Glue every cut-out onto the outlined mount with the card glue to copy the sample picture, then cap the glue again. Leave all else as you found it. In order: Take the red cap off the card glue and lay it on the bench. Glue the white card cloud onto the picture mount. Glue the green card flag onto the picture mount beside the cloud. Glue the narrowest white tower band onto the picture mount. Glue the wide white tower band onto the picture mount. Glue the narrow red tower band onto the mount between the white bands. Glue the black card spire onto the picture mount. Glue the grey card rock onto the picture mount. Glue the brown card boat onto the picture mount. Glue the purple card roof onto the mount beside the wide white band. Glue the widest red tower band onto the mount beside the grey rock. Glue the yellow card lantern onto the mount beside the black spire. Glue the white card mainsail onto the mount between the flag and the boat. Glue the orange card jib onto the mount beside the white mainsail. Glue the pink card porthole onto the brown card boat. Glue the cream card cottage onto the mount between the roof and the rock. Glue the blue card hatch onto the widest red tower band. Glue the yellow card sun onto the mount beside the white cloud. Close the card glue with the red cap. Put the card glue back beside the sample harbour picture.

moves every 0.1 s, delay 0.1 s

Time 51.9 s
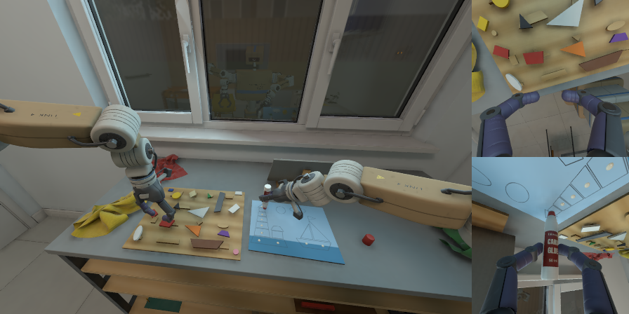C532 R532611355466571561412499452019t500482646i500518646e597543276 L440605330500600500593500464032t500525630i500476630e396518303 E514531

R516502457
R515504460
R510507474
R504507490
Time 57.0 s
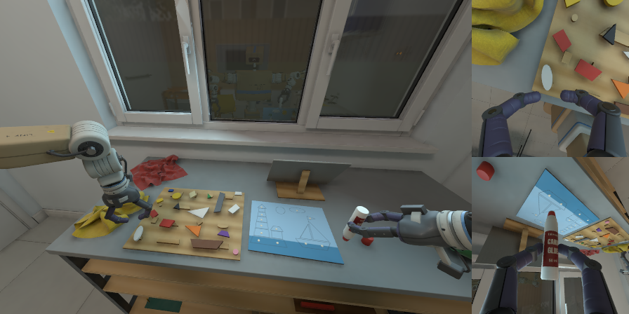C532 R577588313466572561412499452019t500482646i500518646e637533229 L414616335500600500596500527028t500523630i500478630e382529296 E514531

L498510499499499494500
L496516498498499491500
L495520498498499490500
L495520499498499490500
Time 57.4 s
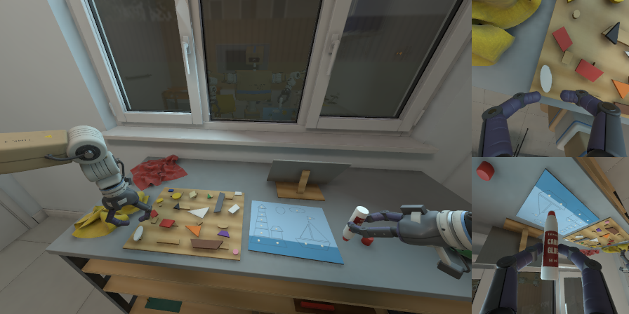C532 R577588313466572561412499452019t500482646i500518646e637533229 L413620335508600498596493528028t500523630i500478630e379532295 E514531

L495517500498499491500
L496512499499499493500
L498508499500500495500
L499504499500500497500e499508500
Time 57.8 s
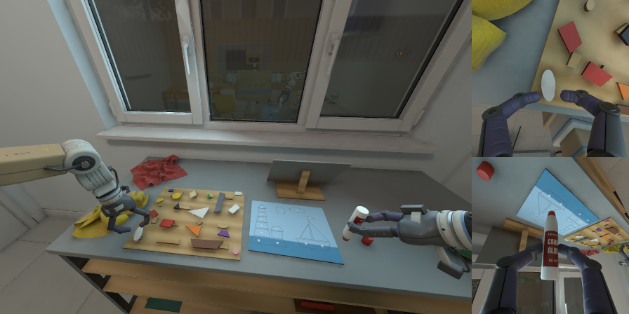C532 R577588313466572561412499452019t500482646i500518646e637533228 L411628335520598495594482530028t500523630i500478630e377537293 E514531

L500501499e499507501
L500499498500500499500
hold
hold
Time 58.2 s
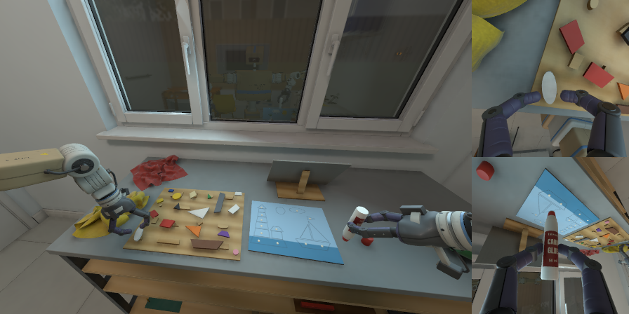C532 R577589313466572561412499452019t500482646i500518646e637534229 L411630335523597495593479529028t500523630i500478630e376540292 E514531

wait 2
L501499500
L501501500
L502505499
L502508498
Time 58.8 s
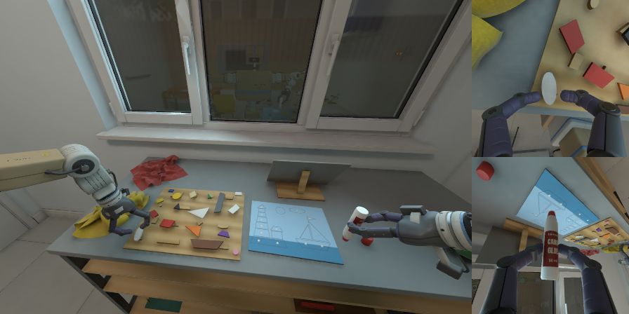C532 R577589313466572561412499452019t500482646i500518646e637534229 L411631335524597495593479529028t500523630i500478630e376540292 E514531

L502507498
L502505499
hold
hold
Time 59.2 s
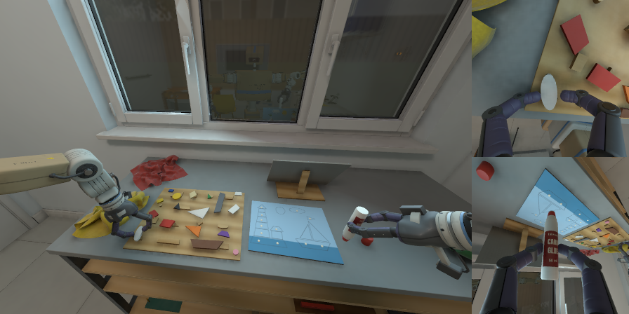C532 R577589313466572561412499452019t500482646i500518646e637533229 L412634335524597495593479529028t500523630i500478630e376541293 E514531

hold
Lt500494500i500505500
hold
Lt500494500
Li500505500
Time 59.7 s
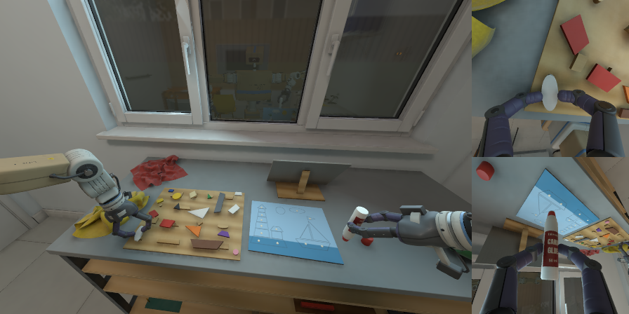C532 R577589313466572561412499452019t500482646i500518646e637534229 L412634335524597495593479529020t500518630i500481631e377542293 E514531

Lt500501499i500503499
Lt500499498i500506497
hold
Lt500496498i500506497
